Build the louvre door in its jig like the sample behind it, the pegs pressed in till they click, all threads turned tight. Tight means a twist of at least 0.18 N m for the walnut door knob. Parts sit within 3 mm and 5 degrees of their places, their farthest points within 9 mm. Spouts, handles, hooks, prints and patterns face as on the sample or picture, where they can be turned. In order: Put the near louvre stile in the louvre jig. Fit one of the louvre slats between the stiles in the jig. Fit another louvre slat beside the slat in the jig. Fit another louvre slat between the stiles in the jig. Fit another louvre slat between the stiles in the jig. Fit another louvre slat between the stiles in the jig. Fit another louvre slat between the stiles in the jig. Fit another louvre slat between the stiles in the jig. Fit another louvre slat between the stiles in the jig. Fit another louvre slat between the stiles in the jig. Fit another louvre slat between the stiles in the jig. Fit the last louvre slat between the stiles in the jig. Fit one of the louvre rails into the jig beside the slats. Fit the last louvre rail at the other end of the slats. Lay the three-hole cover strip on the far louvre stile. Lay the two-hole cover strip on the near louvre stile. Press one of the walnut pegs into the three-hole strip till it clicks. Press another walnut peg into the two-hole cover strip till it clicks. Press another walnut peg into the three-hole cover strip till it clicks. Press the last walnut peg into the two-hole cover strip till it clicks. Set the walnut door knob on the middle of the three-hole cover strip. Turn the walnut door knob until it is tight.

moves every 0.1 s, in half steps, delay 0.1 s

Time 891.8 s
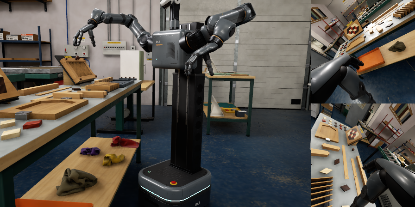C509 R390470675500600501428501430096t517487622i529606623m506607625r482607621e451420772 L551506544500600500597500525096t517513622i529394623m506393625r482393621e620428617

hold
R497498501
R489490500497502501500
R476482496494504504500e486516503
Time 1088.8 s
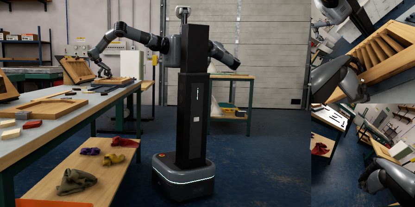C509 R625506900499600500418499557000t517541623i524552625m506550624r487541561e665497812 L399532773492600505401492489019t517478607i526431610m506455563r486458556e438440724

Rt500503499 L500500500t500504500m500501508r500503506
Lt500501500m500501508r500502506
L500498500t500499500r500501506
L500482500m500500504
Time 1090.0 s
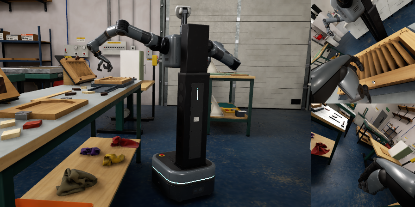C509 R625506900499600500418499557000t517541623i524552625m506550624r487541561e665497812 L399517775492600503405493471026t517483607i527425610m506456575r487460566e441438719

L498494516501464498500e508504486
L498494516501464498500
L498496516501464498500
L498496514501464498500
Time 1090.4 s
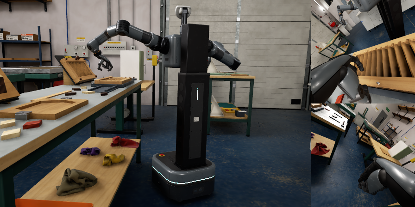C509 R625506900499600500418499557000t517541623i524552625m506550624r487541561e665497812 L398516779493600501416494446026t517483607i527425610m506456575r487460566e443438717

L498494516501464498500
L497494518501464498500
L497496518501464498500
L498496516501464498500
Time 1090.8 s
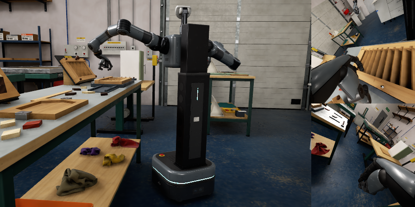C509 R625506900499600500418499557000t517541623i524552625m506550624r487541561e665497812 L397515782494600499434496425026t517483607i527425610m506456575r487460566e445437715

L498496516500464500500
L497496514500466500500
L497494514501470498500
L497496512501474498500
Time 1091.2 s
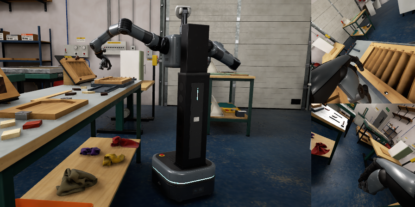C509 R625506900499600500418499557000t517541623i524552625m506550624r487541561e665497812 L397514786495600498456496410026t517483607i527425609m506456575r487460566e447436712

L498498510500478500500
L500498506500484500500
L500498504502492501500
L501498503502496501500
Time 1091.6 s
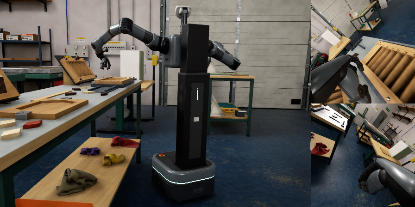C509 R625506900499600500418499557000t517541623i524552625m506550624r487541561e665497812 L396514788496600497469496405026t517483607i527425610m506456575r487460566e449436711

L500500500
hold
hold
B499500501
B493500507
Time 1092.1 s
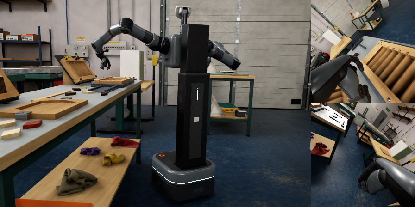C509 R625506900499600500418499557000t517541623i524552625m506550624r487541561e665497812 L396514788496600498471497405026t517483607i527425609m506456575r487460566e449435710

B482500517
B469499527
R501494492 L503496488 B458499532
B449499538
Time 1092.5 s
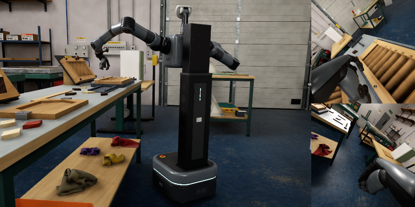C509 R618506899500600500414500551000t517541623i524552625m506550624r487541561e665497812 L398514772497600497477496403026t517483607i527425610m506456575r487460566e456436697

L504496495 B442499546
B438498554
R498500499 L501500498 B436498558
B438498558
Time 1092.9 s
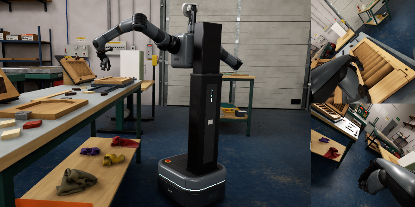C509 R610506885499600500408499538000t517541623i524552625m506550624r487541561e668497806 L411514726497600497491496400026t517483607i527425610m506456575r487460566e478435662

B443498553
B449499548
R500504506 B457499540
R500504504 L498500506 B468500529
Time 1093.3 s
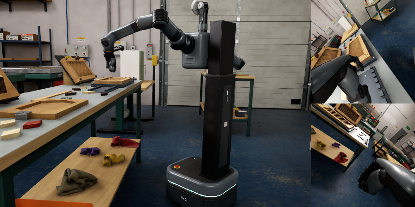C509 R601505869499600500403499522000t517541623i524552625m506550624r487541561e672497802 L432514679497600497508497400026t517483607i527425609m506456575r487460566e509435627

B481500519
R498502504 L495502507 B494501508
L494502510 B508501512
B522501527
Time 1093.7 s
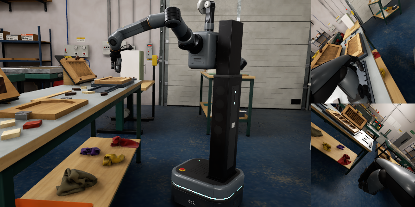C509 R600505862499600501401499517000t517541623i524552625m506550624r487541561e674497800 L441513663497600497514497401026t517483607i527425609m506456575r487460566e521435616

L496502500 B535502546
R491502501 B546503561
L495506496 B554504568
R493500501 B557505570
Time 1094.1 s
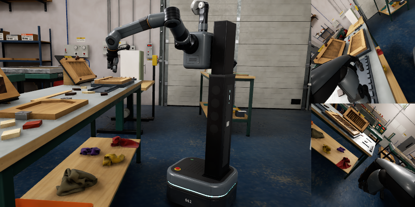C509 R572506870499600500400499506000t517541623i524552625m506550624r487541561e652497816 L436513655497600496525497403026t517483607i527425609m506456575r487460566e521435616

B558505569
B554504563
B547503552
B537503541
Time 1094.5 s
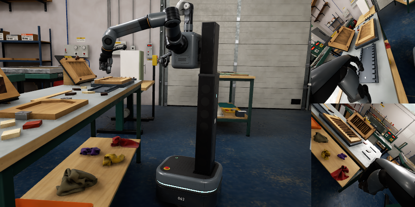C509 R516506875500600500401500484000t517541623i524552625m506550624r487541561e607497838 L429514635499600495545496411026t517483607i527425609m506456575r487460566e521435616

R505498498 B524502527
L506496500 B511501510
R513498501 L506494502
R510498502
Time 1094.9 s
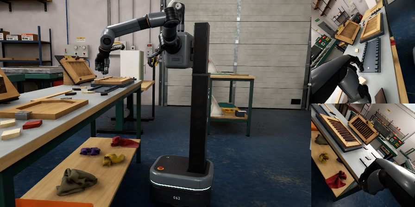C509 R491506873500600500403500475000t517541623i524552625m506550624r487541561e586497845 L427514626500600496553497415026t517483607i527425609m506456575r487460566e520435616

L502498501
hold
hold
hold
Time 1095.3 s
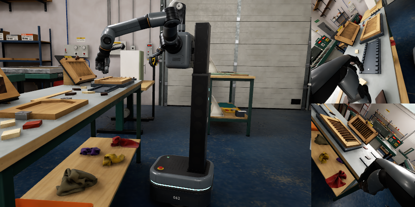C509 R494506873499600500403499476000t517541623i524552625m506550624r487541561e587497845 L427514628499600495552497415026t517483607i527425609m506456575r487460566e520435616

hold
hold
hold
L485500494500494500500 B500500500
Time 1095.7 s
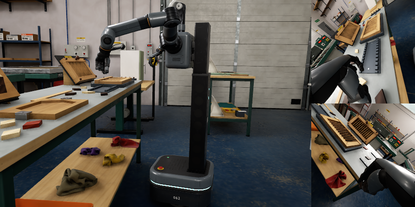C509 R493506873499600500403499476000t517541623i524552625m506550624r487541561e587497845 L428514627499600495552497415026t517483607i527425609m506456575r487460566e520435616

L471500486500486500500
L455500479502476501500
L443502474502468501500
L434502471502464501500
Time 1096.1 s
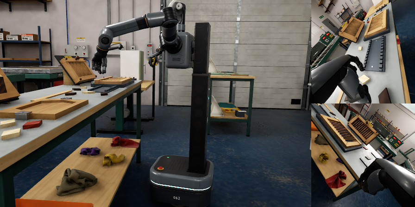C509 R493506873499600500403499476000t517541623i524552625m506550624r487541561e586497845 L422513624500600496561497421026t517483607i527425609m506456575r487460566e517436615

L431500469500462500500
L431500469500464500500
L431500469501464503500
L431500469501462503500
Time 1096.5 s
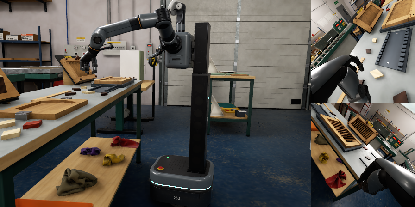C509 R493506873499600500403499476000t517541623i524552625m506550624r487541561e587497845 L407514618501600497580497440026t517483607i527425609m506456575r487460566e507438616

L431500469499462502500
L431500469499462502500
L431498469501462503500
L429498468501462503500
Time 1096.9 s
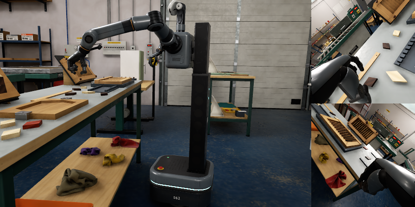C509 R493506873499600500403499476000t517541623i524552625m506550624r487541561e587497845 L392514611501600498594498465026t517483607i527425609m506456575r487460566e497441617

L431500469499464502500
L432500470499464502500
L434500471499466502500
L443504474499470502500
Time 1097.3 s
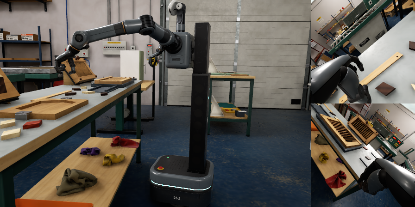C509 R493506873499600500403499476000t517541623i524552625m506550624r487541561e587497845 L377514605501600500600499491026t517483607i527425609m506456575r487460566e485446621

L454514481499476502500
L469540487500482500500e458522528
L480564490500490500500
L490568494499496502500
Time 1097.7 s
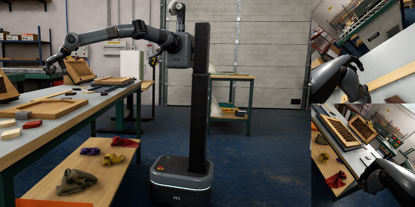C509 R493506873499600500403499476000t517541623i524552625m506550624r487541561e587497845 L367519600501600500599499510026t517483607i527425609m506456575r487460566e474451628

L497564497
L501546498
L502530501
hold
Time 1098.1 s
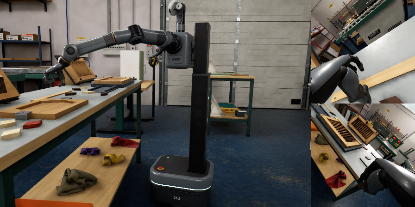C509 R493506873499600500403499476000t517541623i524552625m506550624r487541561e587497845 L366532600500600500599500512026t517483607i527425609m506456575r487460566e470458630

L499504502
hold
hold
L500512500
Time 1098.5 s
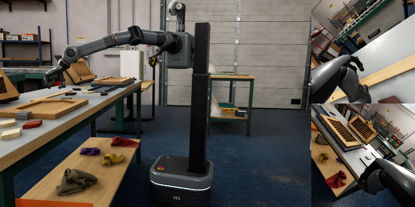C509 R493506873499600500403499476000t517541623i524552625m506550624r487541561e586497845 L366534600500600500599500512026t517483607i527425609m506456575r487460566e470459630

L497524501500498500500
L495530502
L496530500
L500524500
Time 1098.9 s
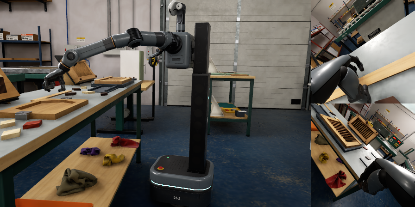C509 R493506873499600500403499476000t517541623i524552625m506550624r487541561e586497845 L365538600500600500599500513026t517483607i527425609m506456575r487460566e469461632

L500518500
L500514500
L500514500
hold
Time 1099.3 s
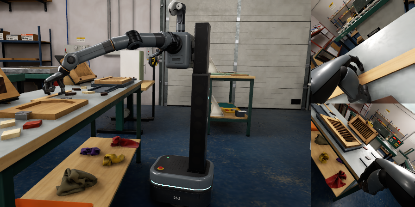C509 R493506873499600500403499476000t517541623i524552625m506550624r487541561e587497845 L365543600500600500599500513026t517483607i527425609m506456575r487460566e467465633

hold
hold
Lt500495500i500505500
hold
hold
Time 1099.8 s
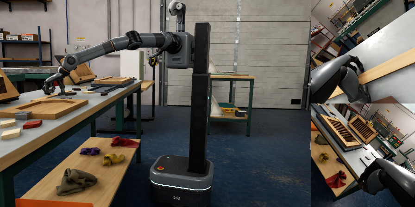C509 R493506873499600500403499476000t517541623i524552625m506550624r487541561e587497845 L365543600500600500599500513023t517481608i526427609m506456575r487460566e467465633

Lt500497500i500505500
Li500505500
hold
Lt500502500i500501500
